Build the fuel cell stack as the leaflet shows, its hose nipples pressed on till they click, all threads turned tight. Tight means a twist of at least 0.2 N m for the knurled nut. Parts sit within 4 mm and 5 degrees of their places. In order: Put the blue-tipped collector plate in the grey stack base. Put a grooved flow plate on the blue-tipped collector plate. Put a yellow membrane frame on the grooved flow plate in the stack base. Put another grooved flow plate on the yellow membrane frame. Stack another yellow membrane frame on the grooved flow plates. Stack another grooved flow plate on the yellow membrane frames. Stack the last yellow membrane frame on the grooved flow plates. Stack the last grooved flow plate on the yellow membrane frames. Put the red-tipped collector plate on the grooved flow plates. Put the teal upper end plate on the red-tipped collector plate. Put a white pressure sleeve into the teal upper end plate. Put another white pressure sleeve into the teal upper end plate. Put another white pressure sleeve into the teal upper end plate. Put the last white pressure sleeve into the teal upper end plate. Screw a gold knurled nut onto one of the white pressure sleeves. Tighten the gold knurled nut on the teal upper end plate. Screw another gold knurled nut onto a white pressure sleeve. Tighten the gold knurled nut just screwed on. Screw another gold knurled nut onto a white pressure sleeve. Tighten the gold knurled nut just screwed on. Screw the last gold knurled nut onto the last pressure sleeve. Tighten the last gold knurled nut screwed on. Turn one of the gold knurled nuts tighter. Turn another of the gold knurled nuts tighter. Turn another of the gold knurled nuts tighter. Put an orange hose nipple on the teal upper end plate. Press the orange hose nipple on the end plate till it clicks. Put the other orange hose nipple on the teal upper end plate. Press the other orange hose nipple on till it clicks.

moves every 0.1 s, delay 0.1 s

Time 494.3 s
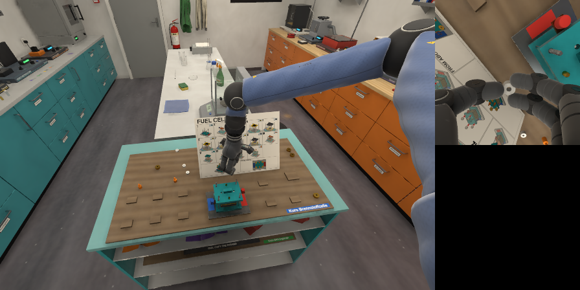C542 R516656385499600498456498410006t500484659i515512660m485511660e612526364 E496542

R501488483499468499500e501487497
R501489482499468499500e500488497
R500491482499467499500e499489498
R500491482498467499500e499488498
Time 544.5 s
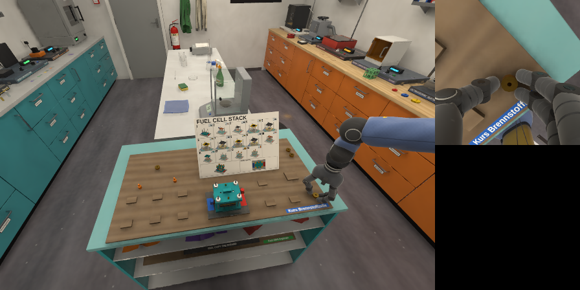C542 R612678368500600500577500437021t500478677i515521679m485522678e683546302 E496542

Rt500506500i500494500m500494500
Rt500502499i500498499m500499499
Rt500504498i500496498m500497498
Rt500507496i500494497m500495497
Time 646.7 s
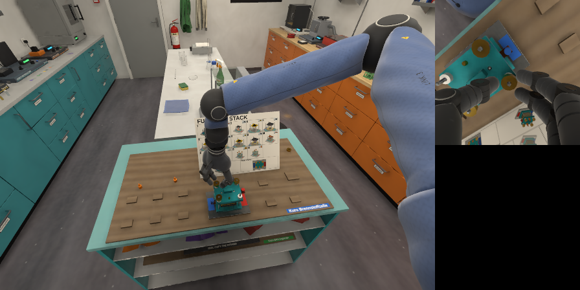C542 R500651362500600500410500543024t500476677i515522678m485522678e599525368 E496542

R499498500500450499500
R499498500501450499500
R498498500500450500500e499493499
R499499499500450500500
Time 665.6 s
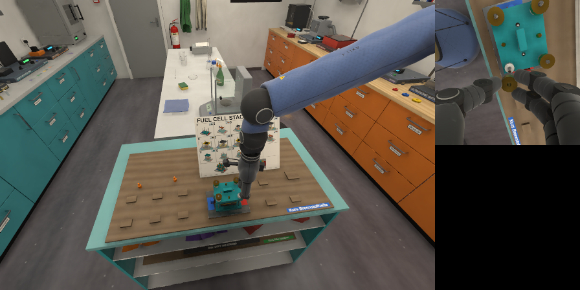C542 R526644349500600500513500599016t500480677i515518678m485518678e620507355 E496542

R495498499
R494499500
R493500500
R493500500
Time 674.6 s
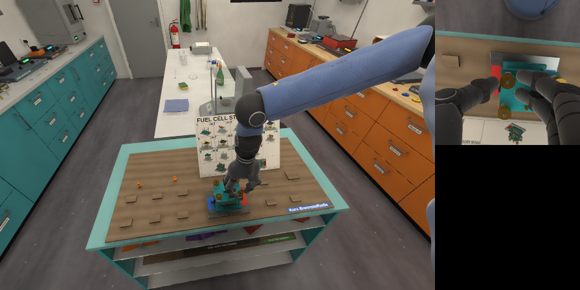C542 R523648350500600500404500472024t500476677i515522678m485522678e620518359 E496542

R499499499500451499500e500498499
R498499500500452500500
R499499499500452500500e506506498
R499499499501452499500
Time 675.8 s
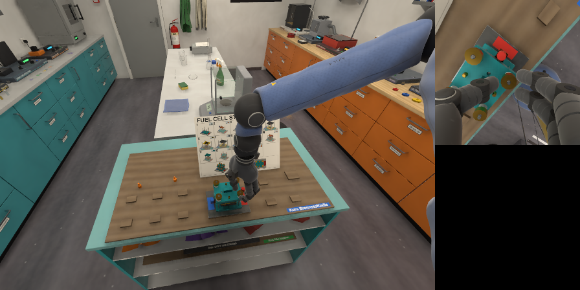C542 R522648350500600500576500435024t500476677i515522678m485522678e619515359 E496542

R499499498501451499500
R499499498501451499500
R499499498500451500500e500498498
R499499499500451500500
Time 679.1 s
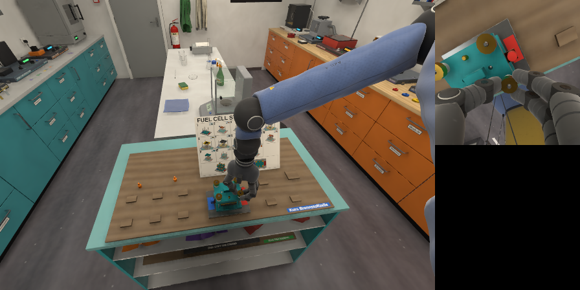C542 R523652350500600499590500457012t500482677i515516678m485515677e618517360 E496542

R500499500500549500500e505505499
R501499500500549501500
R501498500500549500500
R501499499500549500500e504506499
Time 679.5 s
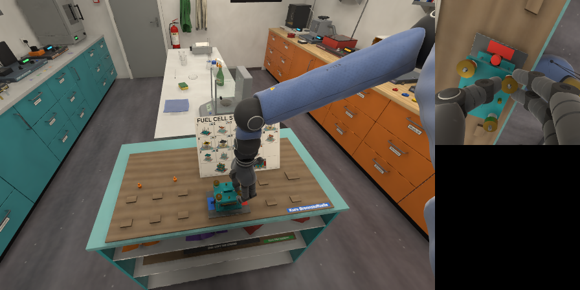C542 R523652351500600500540500408012t500482677i515516678m485515677e620519359 E496542

R501499499500548500500
R501498499500548500500e506504498
R501499499500549500500
R501499498501549500500e505505499
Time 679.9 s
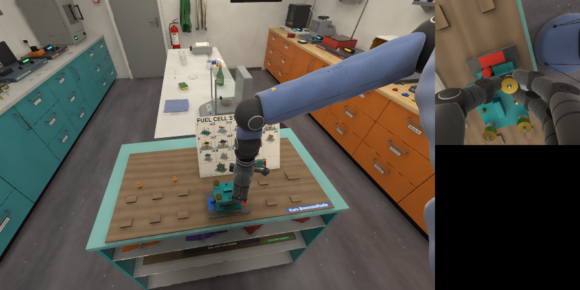C542 R523652351500600500471499404012t500482677i515516678m485516678e621522359 E496542

R501498498501549500500
R500499498500548500500
R500499498500548501500e507506497
R500498498500549501500
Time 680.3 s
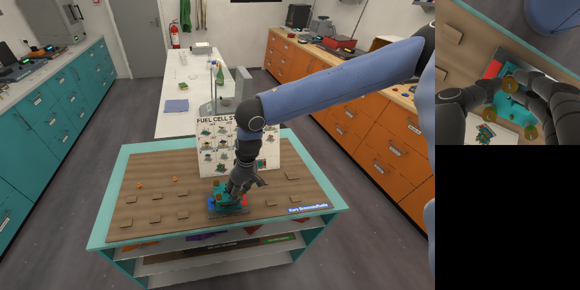C542 R524652351500600500415500447012t500482677i515517678m485516678e622524359 E496542

R500498498500549500500e503505499
R499499498500549500500
R499499498500549500500e504503499
R499498498500548500500
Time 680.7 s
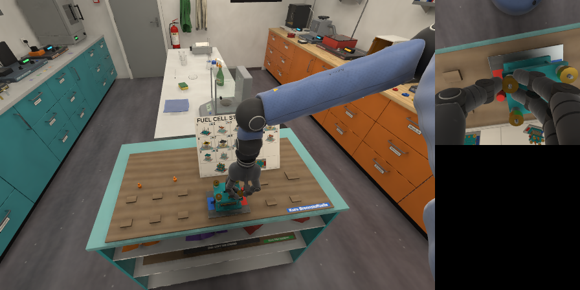C542 R524652350500600500401500516012t500483677i515517678m485516678e622526359 E496542

R498499498500548500500
R498499499500549500500e503506500
R498498499500545500500
R498499499501527500500
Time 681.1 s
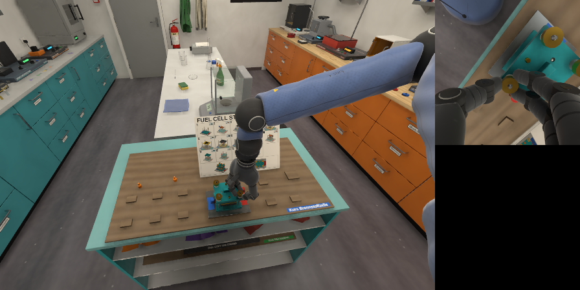C542 R524652350500600500435500576012t500483677i515517678m485516678e622527360 E496542

hold
R499498500500501500500
hold
hold
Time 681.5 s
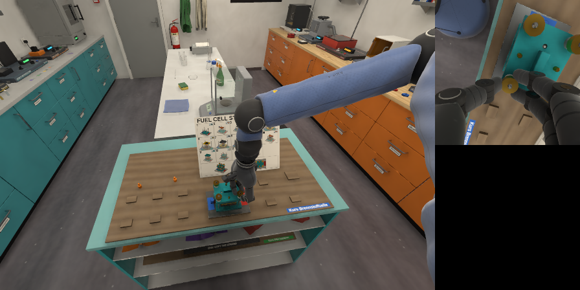C542 R524652350500600500456500590012t500482677i515517678m485516678e622528360 E496542

hold
Rt500517492i500485495
Rt500508497i500493498m500494498
Rt500499500i500501500m500501500
Rt500499500i500502500m500502500
Rt500498500i500503500m500503500
Rt500497500i500504500m500504500
Rt500497500i500504500m500504500
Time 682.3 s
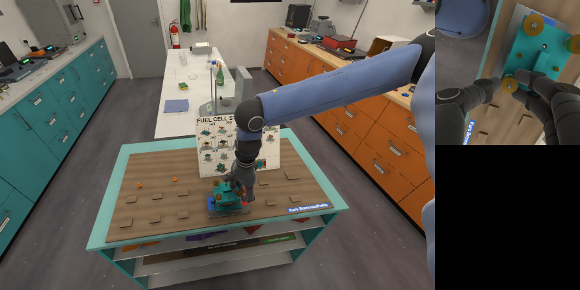C542 R524652350500600500456500590017t500480677i515519678m485518678e623528360 E496542

hold
hold
hold
hold
R499498499500496500500
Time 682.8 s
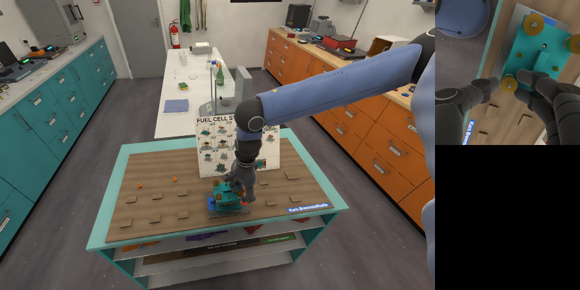C542 R523652350500600500455500589023t500477677i515522678m485522678e622528360 E496542

R499496499500489500500
R499495499500477500500e503495497
R499494499500463500500e502494497
R499494499500453499500e503494498
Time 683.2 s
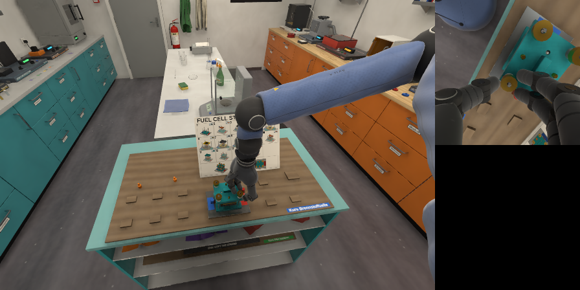C542 R523651350500600500435500576023t500477677i515523678m485522678e623526359 E496542

R500495500501451499500e502495498
R500497500500451500500e502497497
R499498500500451500500
R499499499500450499500e501497499
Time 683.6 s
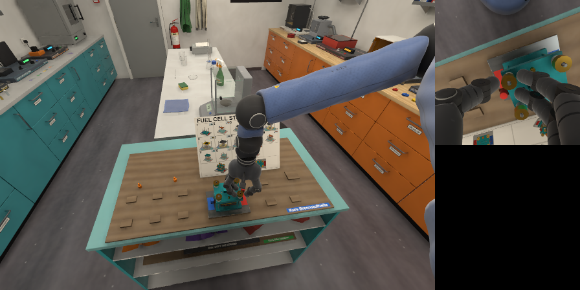C542 R524650350500600500401500515023t500477677i515523678m485522678e623524359 E496542

R499499499500450499500
R498499499500451499500e501496499
R498499500500451500500
R498498500500450500500e501496498
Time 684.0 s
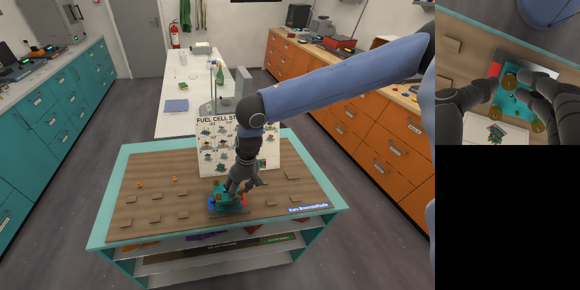C542 R523649350500600500416500446023t500477677i515523678m485522678e622522359 E496542

R499498499500451499500
R499499499501451499500
R498499499501451500500e502498498
R498499499500450500500
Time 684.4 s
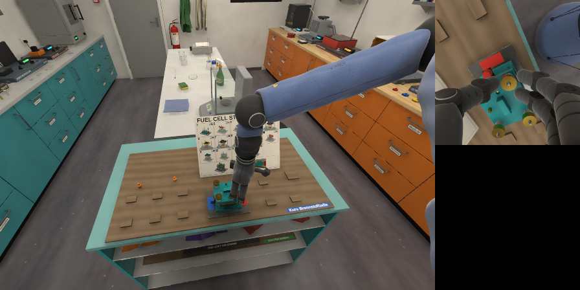C542 R523649351500600500473500404023t500477677i515523678m485522678e621520359 E496542

R498498498500450499500e501495499
R498499498500451499500
R498499499500451499500e499496500
R499499499500451500500
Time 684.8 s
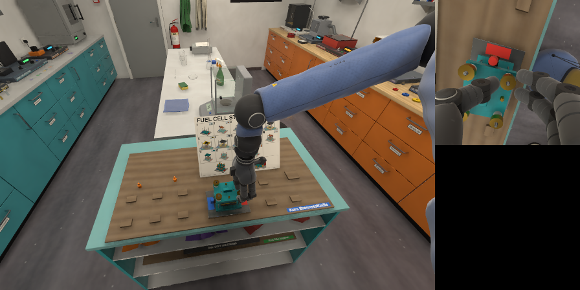C542 R523649350500600500544500410023t500477677i515523678m485522678e620518359 E496542

R499498499500451500500e502496498
R499499498500451500500
R498499498501450500500
R499499498501450499500e500496499
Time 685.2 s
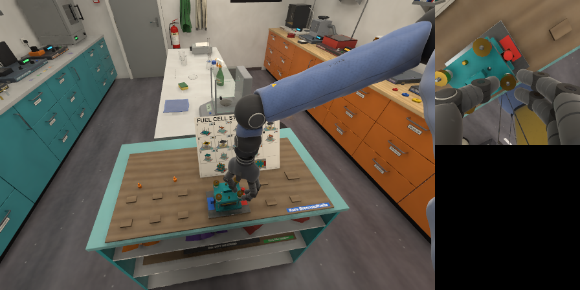C542 R523649350500600500592500462023t500477677i515523678m485522678e619516359 E496542

R499499498500451499500
R499499498500451499500e500496499
R499499499500451500500
R500498499500450500500e502494497
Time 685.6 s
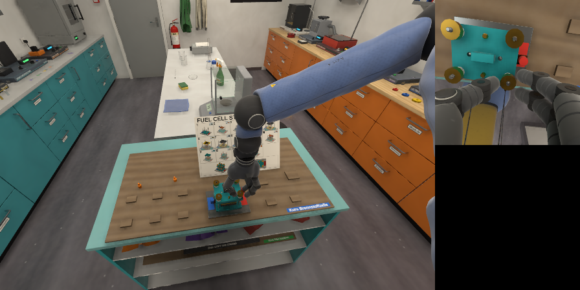C542 R523650350500600500595500533023t500477677i515523678m485522678e618514359 E496542

R500498498500450499500
R499498498500451499500
R499501498500454499500
R500503499500458500500e502500499
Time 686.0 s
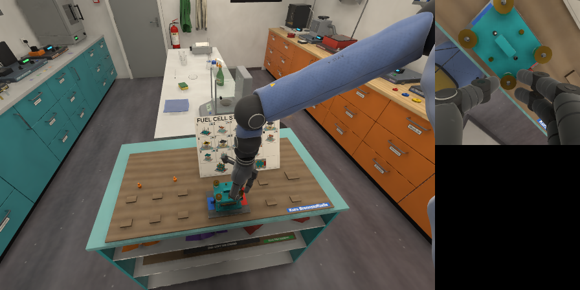C542 R523649350500600500550500587023t500477677i515523678m485522678e617512359 E496542

R500504499500468500500
R500504499500481500500
R499504499500491500500
hold
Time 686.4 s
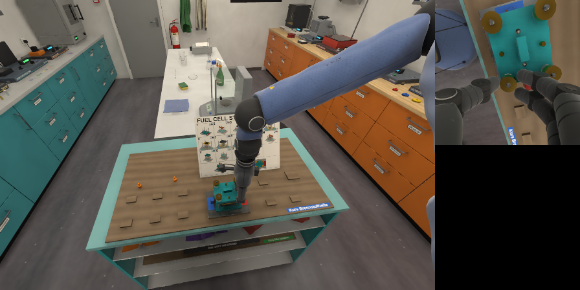C542 R523652350500600500512500599023t500477677i515523678m485522678e616512359 E496542

hold
hold
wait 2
R499499498500501500500t500506499i500494499m500495500
R499499498500503500500i500494499
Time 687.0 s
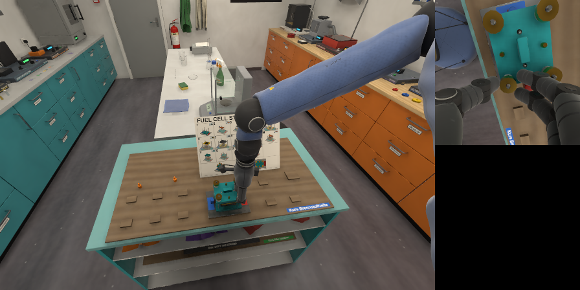C542 R523652350500600500511500599023t500477677i515523678m485522678e616512359 E496542

R499499498500506500500t500506500i500495500
R499498499500511500500t500499500i500496500m500495500
R499498499500522500500i500501500m500495500
R498499499500534500500t500499499m500495500e502504500
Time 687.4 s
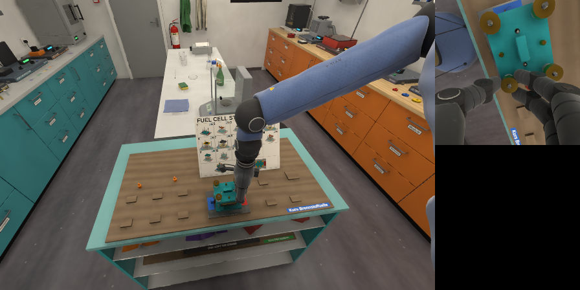C542 R523652350500600500520500598016t500480677i515518678m485517678e616513359 E496542

R498499499500543500500t500510497i500495498m500497498
R498499499500547500500t500516495i500489497m500491496
R498499499500548500500t500521492i500484495m500487494e504507500
R499499500501548500500m500486494
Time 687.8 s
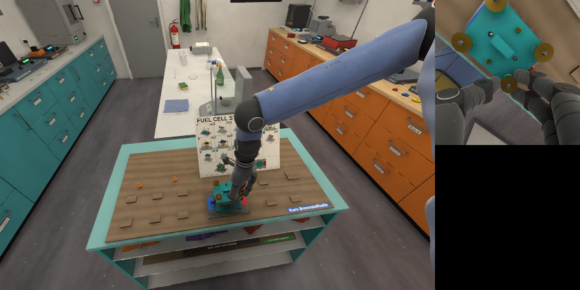C542 R523652350500600499570501571014t500481677i515518678m485516678e617515359 E496542

R499499500501549500500e505505499
R499499500500549501500
R499499501500549501500e507505498
R500498501500549500500
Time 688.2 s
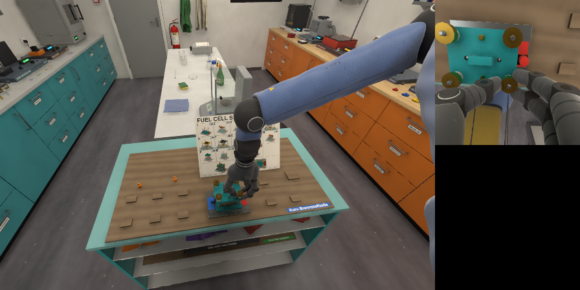C542 R523652350500600500600500508012t500481677i515517678m485515678e618517360 E496542

R500498500500549500500
R500499500500548500500e506507499
R500499500500548500500
R501499500500549500500e504506499
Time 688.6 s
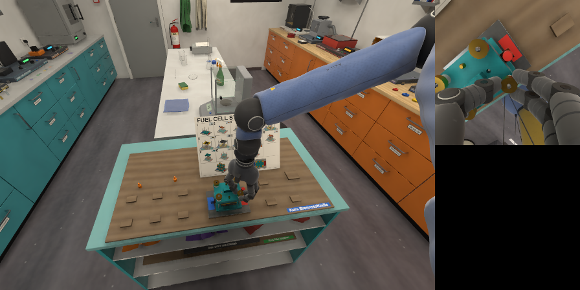C542 R523652350500600500581500441012t500481677i515516678m485515678e619519359 E496542

R501499500500549500500
R501499500500549500500e507504498
R501499499500549500500
R501498499501549500500
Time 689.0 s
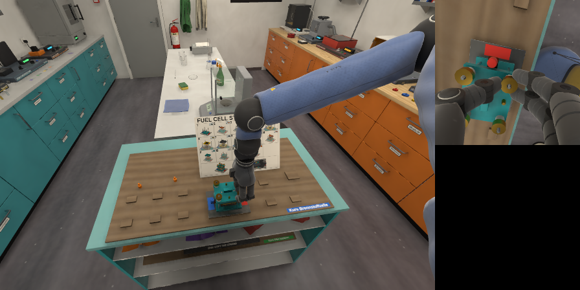C542 R523652351500600499523500403012t500482677i515516678m485515678e620521360 E496542

R501499499500548500500e507505498
R501499499500548500500
R501498498500549500500
R501499498501549500500e506505499
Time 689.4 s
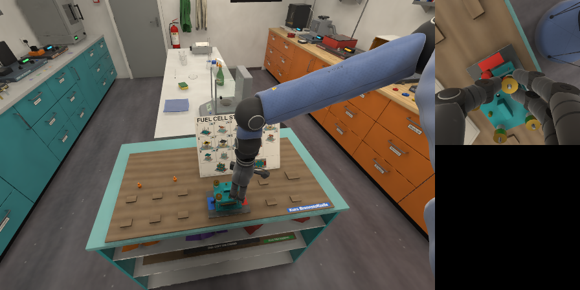C542 R523652351500600500454500411012t500482677i515517678m485516678e621522359 E496542

R501499498500549500500
R500498497500549500500
R500499497500549500500e505506499
R500499497501548500500
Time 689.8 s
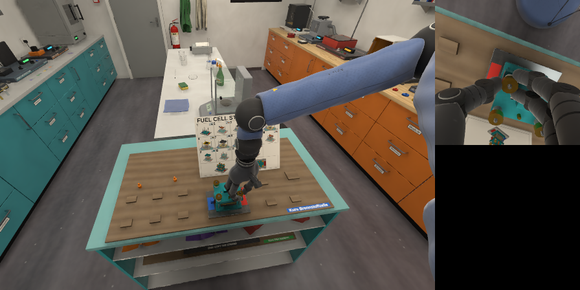C542 R524652351500600500407500464012t500482676i515517678m485516678e622525359 E496542

R500498497501548500500e504504499
R499499498500549501500
R499499498500549501500e505505498
R499498498500549500500
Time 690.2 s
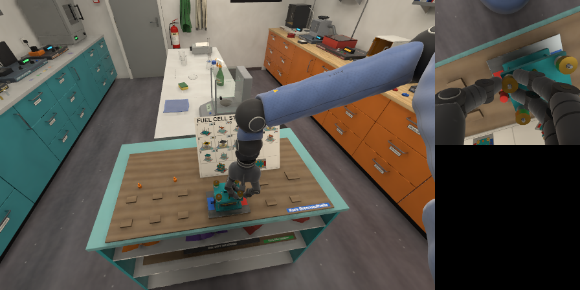C542 R524652350500600500406500533012t500482676i515517678m485516678e623527359 E496542

R498499498500549500500
R498499498500544500500e505505499
R499498499500527500500
Rt500515494i500487495m500489496
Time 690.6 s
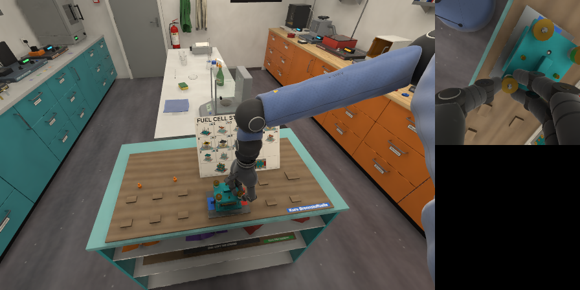C542 R524652350500600500448500586012t500482676i515517678m485516678e623529359 E496542

R499499499t500513494i500489495m500490496
Rt500515494i500487495m500489496
Rt500512495i500490496m500492497
Rt500503499i500497499m500498499
R499498499t500499500i500501500m500501500
Rt500498500i500502500m500502500
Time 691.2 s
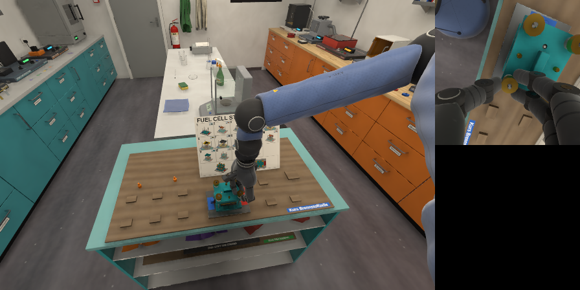C542 R524652350500600500456500590014t500481677i515518678m485517678e623528360 E496542

Rt500497500i500503500m500503500
Rt500496500i500504500m500504500
Ri500504500
hold
R499498499500499500500i500501500
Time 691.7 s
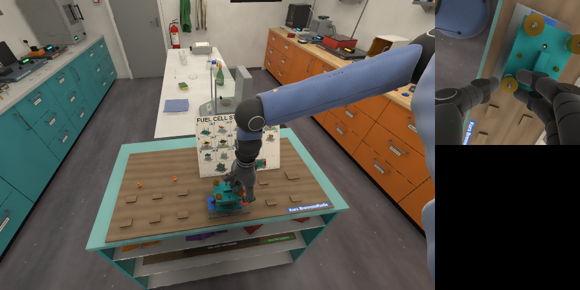C542 R524652350500600500456500590023t500476677i515522678m485521678e623528360 E496542

R499497499500493500500m500501500
R499496499500484500500
R499495499500470500500e504495497
R500494499500457499500e502493498
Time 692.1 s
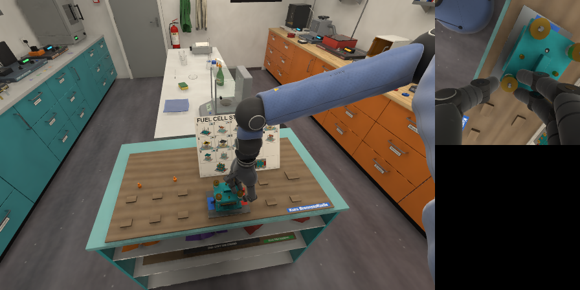C542 R523651350500600500441500581024t500476677i515523678m485522678e623528359 E496542

R499494499501451499500e503493498
R499496500500451500500e504496497
R499498500500451499500e502497499
R499498500500450499500
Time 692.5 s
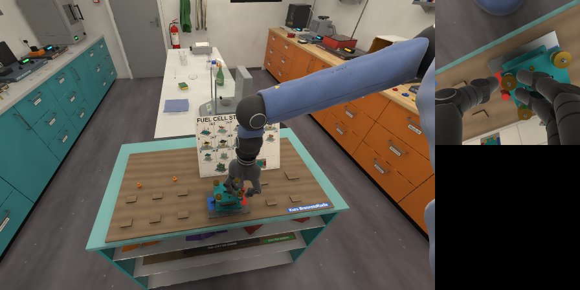C542 R524650350500600500403500524024t500476677i515523678m485522678e623525359 E496542

R499499500500450499500e501497499
R499499500500451500500
R499498499500451500500e503497497
R498498499500450499500
